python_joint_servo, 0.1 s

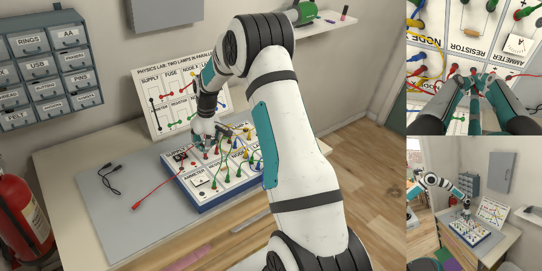R joints 17 46 88 0 46 -68, 638 -171 106, 1 0 -100, 62 78 0, 2, tips 0 -6 146, 12 -1 148, 4 9 147, -6 10 148, -11 -2 148. Torso joints 729. Base. Camera -35 255 811, 66 -41 -63, -52 -85 1
arm.servo_j([0.291, 0.810, 1.530, 0.003, 0.795, -1.190])
arm.gripper.move(0.002)
arm.move_thumb(0.000, -0.006, 0.146)
arm.move_index(0.012, -0.001, 0.148)
arm.move_middle(0.004, 0.009, 0.147)
arm.move_ring(-0.006, 0.010, 0.148)
arm.move_little(-0.011, -0.002, 0.148)
torso.move(0.729)
base.move(0.000, 0.000, 0.000)

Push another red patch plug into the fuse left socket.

arm.servo_j([0.293, 0.816, 1.529, 0.000, 0.792, -1.191])
arm.gripper.move(0.000)
arm.move_thumb(0.000, 0.002, 0.142)
arm.move_index(0.005, -0.002, 0.145)
arm.move_middle(0.004, -0.006, 0.141)
arm.move_ring(0.000, -0.005, 0.139)
arm.move_little(-0.005, -0.002, 0.145)
